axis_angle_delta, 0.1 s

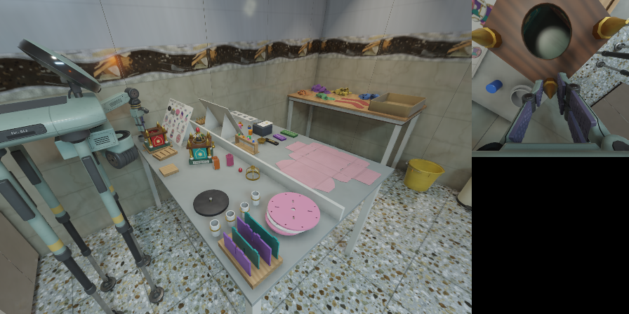R 427 436 149, 0 0 -100, -76 -65 0, 23. Base. Camera 179 -1041 663, 50 70 -51, 80 -60 -4

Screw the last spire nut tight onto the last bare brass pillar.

position: 0.0 0.0 0.0; rotation: 0.00 0.00 -1.00 27.9; gripper: 1.4
base: 0.0 0.0 0.0
